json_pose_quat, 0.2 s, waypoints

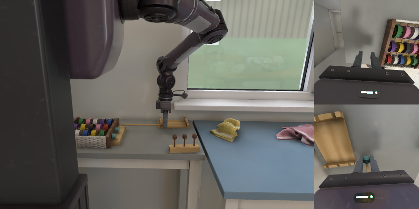R 515 -270 42, 0 0 -100, -100 1 0, 20. L 453 254 146, 0 0 -100, -1 -100 0, 24. Camera -468 -228 411, 96 0 -27, 0 -100 1
{"right": {"position": [0.515, -0.270, 0.042], "rotation": [0.001, -0.704, 0.710, -0.001], "gripper": 0.020}, "left": {"position": [0.453, 0.254, 0.146], "rotation": [0.000, 1.000, -0.004, 0.000], "gripper": 0.024}}

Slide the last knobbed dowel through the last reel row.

{"right": {"position": [0.515, -0.262, 0.042], "gripper": 0.000}, "left": {"position": [0.453, 0.255, 0.146], "rotation": [0.001, 1.000, -0.005, 0.000]}}
